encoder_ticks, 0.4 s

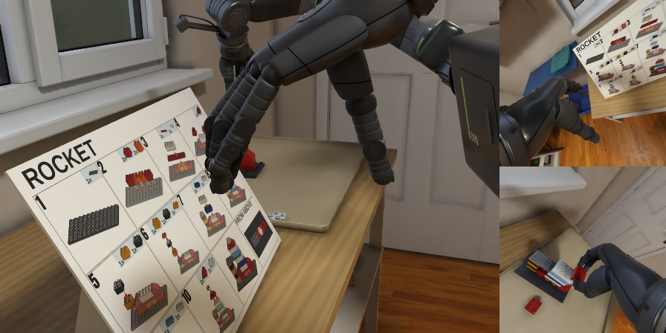R joints 137 40 -121 88 87 -109 128, 555 -348 184, 0 0 -100, -4 -100 0, 25, tips 17 27 124, 24 68 125, 6 67 125, -10 43 56, -22 42 51. L joints 122 90 -64 116 93 -97 26, 399 423 279, 0 0 -100, -100 0 0, 96, tips 15 12 123, 21 -106 124, 4 -106 125, -13 -107 122, -28 -104 102. Torso joints 139. Base. Camera 400 788 406, 10 -94 -32, -99 -10 -3
3612,2506,673,3049,3043,813,3509,25,17,27,124,24,68,125,6,67,125,-10,43,56,-22,42,51,3436,3068,1318,3362,3107,947,2344,96,15,12,123,21,-106,124,4,-106,125,-13,-107,122,-28,-104,102,139,0,0,2048

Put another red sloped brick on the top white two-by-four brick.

3610,2505,672,3050,3037,816,3511,11,19,59,111,22,51,120,6,51,119,-10,43,56,-22,42,51,3436,3068,1318,3362,3107,947,2344,96,15,12,123,21,-106,124,4,-106,125,-13,-107,122,-28,-104,102,139,0,0,2048
